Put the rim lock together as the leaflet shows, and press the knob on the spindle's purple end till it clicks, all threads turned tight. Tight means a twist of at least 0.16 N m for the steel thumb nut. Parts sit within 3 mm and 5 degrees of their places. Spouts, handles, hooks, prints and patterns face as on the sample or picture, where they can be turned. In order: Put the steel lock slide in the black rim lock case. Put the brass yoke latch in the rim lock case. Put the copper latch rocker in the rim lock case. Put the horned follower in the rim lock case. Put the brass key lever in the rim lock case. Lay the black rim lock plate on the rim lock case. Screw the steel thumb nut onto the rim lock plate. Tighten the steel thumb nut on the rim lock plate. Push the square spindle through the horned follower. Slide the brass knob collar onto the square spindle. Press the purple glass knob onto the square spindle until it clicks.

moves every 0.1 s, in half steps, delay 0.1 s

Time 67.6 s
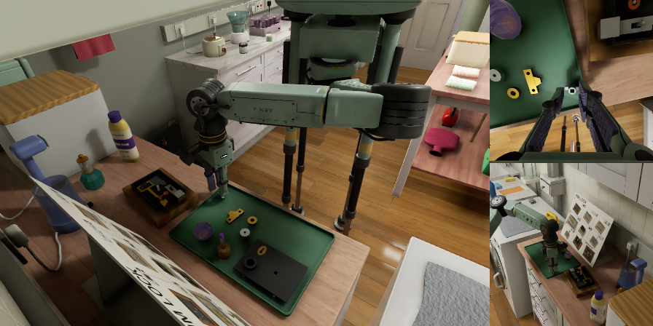C538 R475625387500600500441500581026e562562363

R497512501
hold
hold
hold
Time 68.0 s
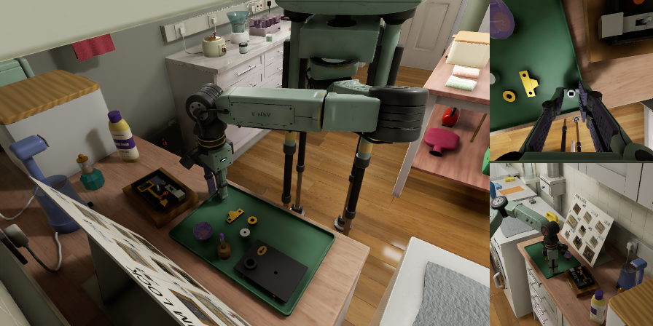C538 R475627388500600500441500581026e562563363

R500500500500500500484
hold
hold
hold
hold
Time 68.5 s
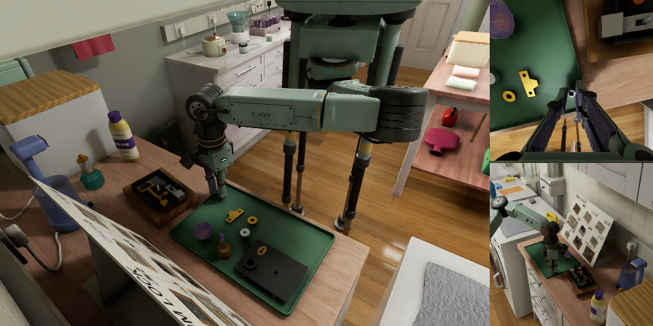C538 R475627388500600500441500581014e562563363

hold
R500500500500500500496
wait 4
R500488500
R500474500500502500500
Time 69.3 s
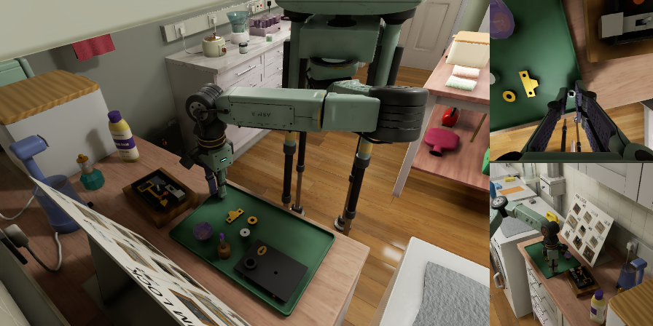C538 R475626387500600500441500581014e562563363

R492462502500508500500
R479456503500516500500
R461464505500530500500
R441476506500546500500
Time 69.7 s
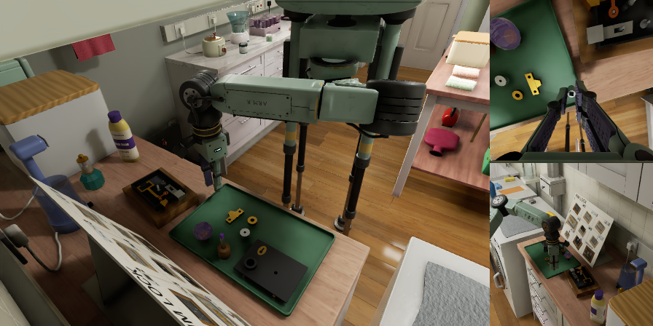C538 R471618388500600500452500588014e558560364

R420482509500562500500
R407480510500572500500
R396478513499582502500
R393478513499584502500
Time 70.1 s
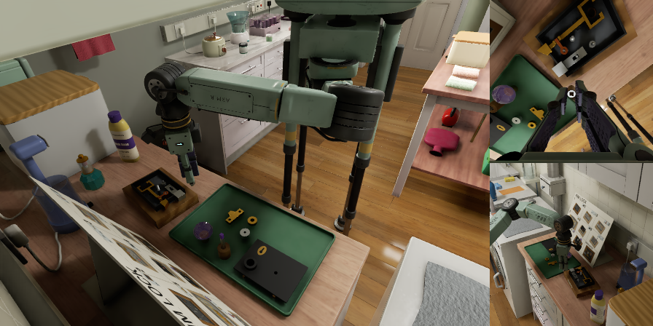C538 R454614390501600501493499600014e543562364

R399478512499580502500
R409482511499570502500
R422484509499560502500
R435490507499552502500
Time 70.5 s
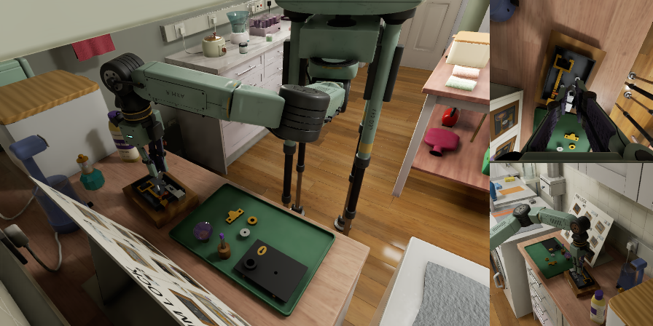C538 R434610393501600500548499588014e521565370

R449498505499542502500
R462504503499530502500
R477510502500516500500
R490514501500508500500
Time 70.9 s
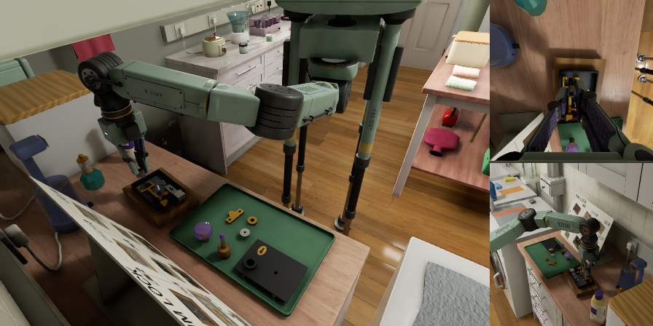C538 R423609394501600500570500572014e510566376

R497510501
hold
hold
hold
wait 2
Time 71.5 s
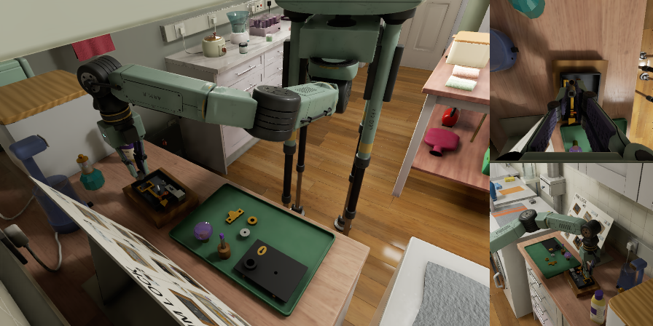C538 R423611394501600500571499570014e509567376

hold
R500502500
R500506500501498503500
R500508500
R502510501
R502510501
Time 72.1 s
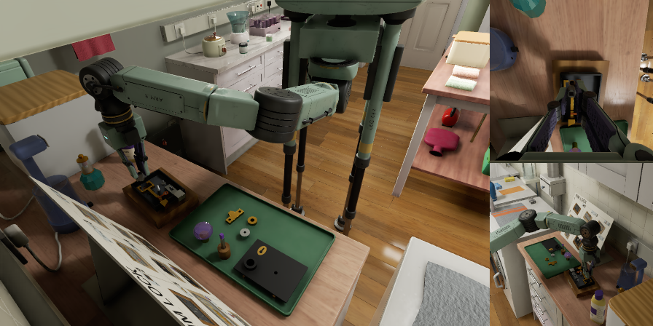C538 R423612394500600500571500571014e510568375

R500512500
R500510500
R500510500
R500510500
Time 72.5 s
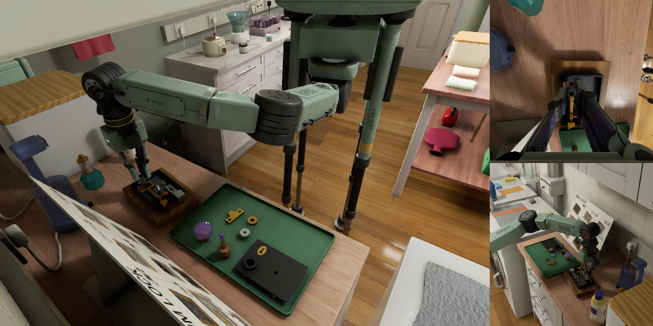C538 R423615394500600500571500571014e510569375

R500510500
R500510500
R500510500
R500510500
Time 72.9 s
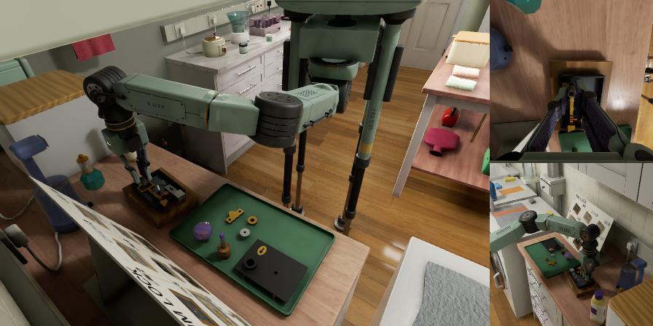C538 R423617394500600500571500571014e510570374

R500510500
R500510500
R500510500
R500510500
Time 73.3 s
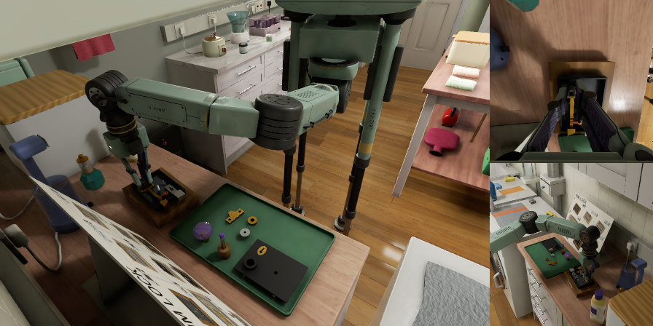C538 R423619394500600500571500571014e510571374

R500510500
hold
R500502500
R500500500
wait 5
R500500500500500500510
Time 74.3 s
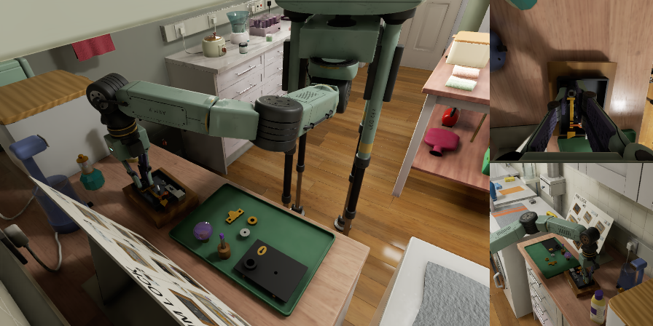C538 R423621394500600500571500571014e510572374

R500498500500500500507
hold
hold
hold
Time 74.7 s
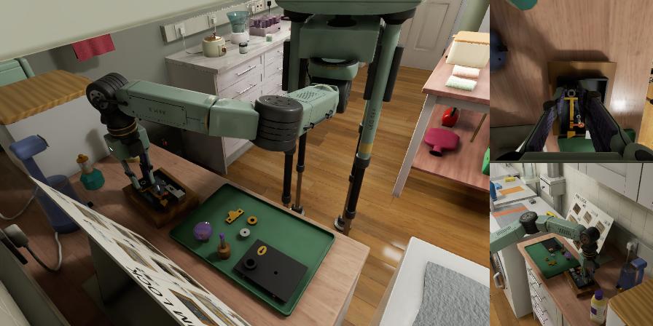C538 R423620394500600500571500571024e510572374

hold
hold
hold
R500490500
R501476498500500500540
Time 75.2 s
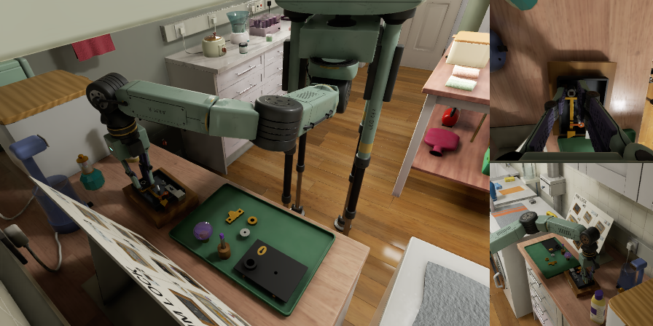C538 R423620394500600500571500571021e510571374

R507462497500500500540
R516456494501500503540
R535470487502500504538
R555492479505498503500
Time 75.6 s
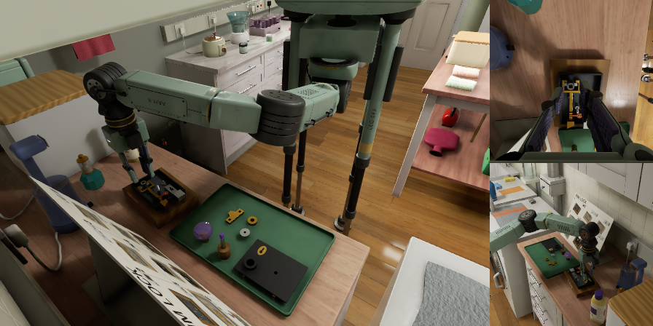C538 R424613393499600500571501571032e512568374

R572508471507498504500
R585516465506500506500
R594518464506500506500
R594520464507500504500
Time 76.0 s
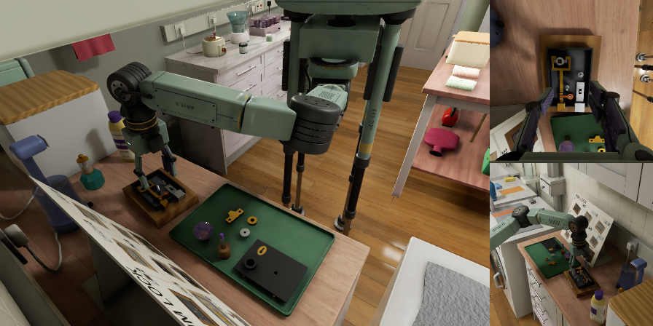C538 R442614386494600504570501571062e535571363

R593520465508500506500
R594520464508500506500
R594518464507500504500
R594520464507500504500
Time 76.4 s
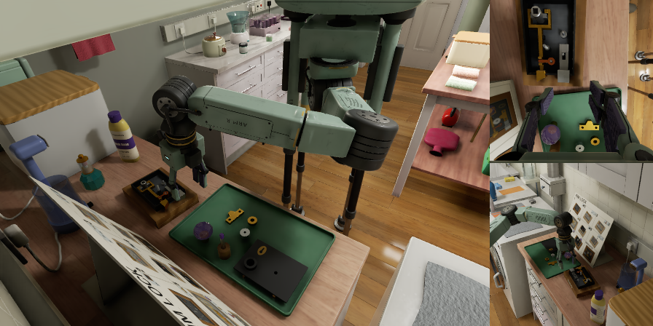C538 R462618379489599509570501571062e559577359

R584520467507500504500
R579520468507500504500
R561520476505500503500
R545522482e549528509
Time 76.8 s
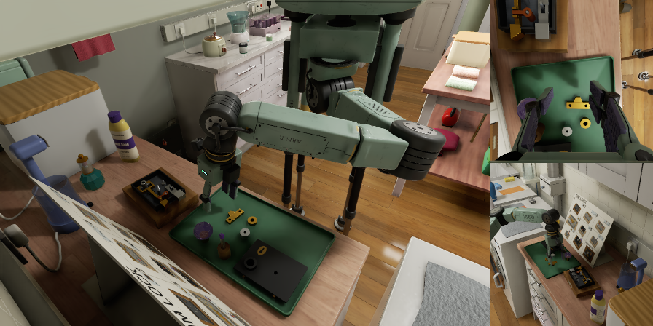C538 R480622372485598513570501572062e578584361

R524522489e524526504
R511518495501500498500e509518501
R503510499e504504501
R500504500500500500500
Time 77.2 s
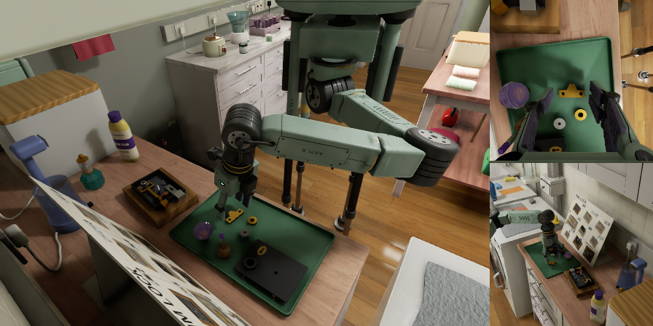C538 R484627370485598515570500572062e582588361

R500500500
hold
hold
hold
R500508500
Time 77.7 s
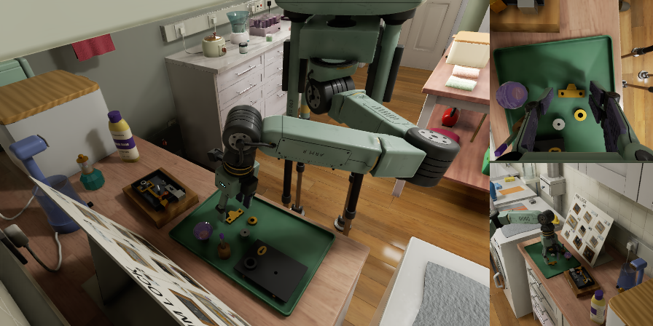C538 R484627370485598514570501572062e582588361

R500514500
R500516500
R499514502
R499510502
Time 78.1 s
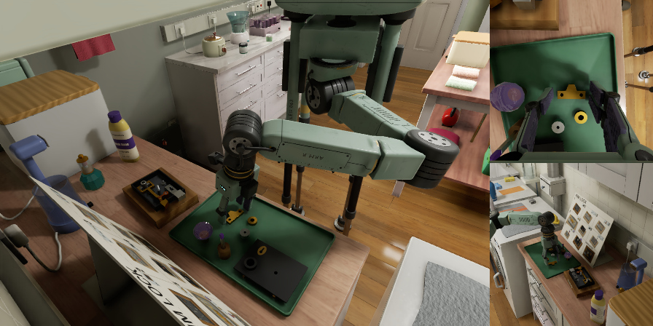C538 R484630370485598514570501572062e582589361

hold
hold
R500500500500500500484
hold
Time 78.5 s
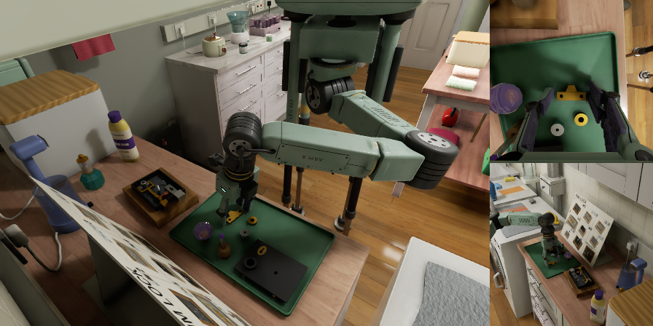C538 R484630370485598514570501572061e582590361

hold
hold
hold
hold
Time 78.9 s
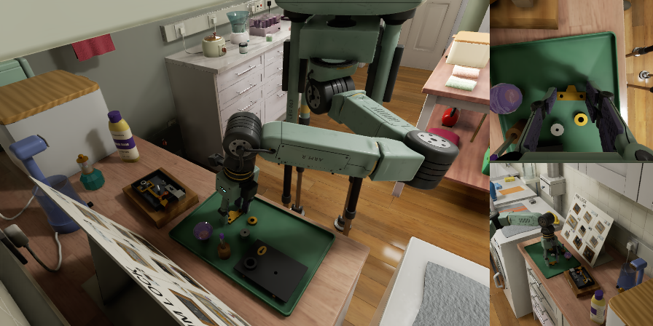C538 R484630370485598514570500572050e582590361

R500500500500500500495
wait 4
R500486500
R497474501500498500500
R489468505499490497500
R479470510499480497500
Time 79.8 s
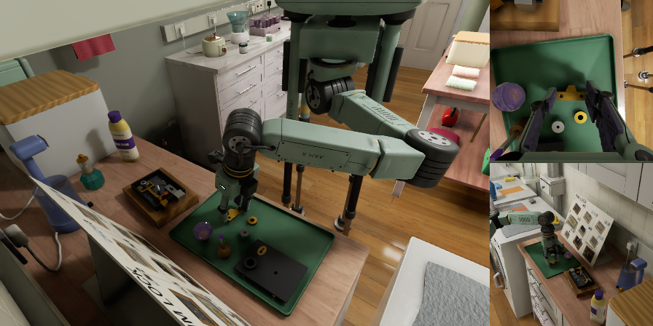C538 R484627370485598514569500573050e581587361

R461474520499462494500
R446478527499448494500
R429478535497432493500
R416476540496420495500
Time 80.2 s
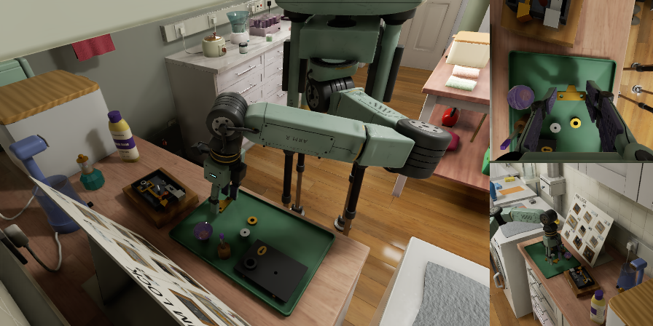C538 R477622374485598510549499587050e574580360

R409474543497414498500
R411472544497412501500e405440514
R417474541498416503500e409450519
R421476539497422505500e412454524
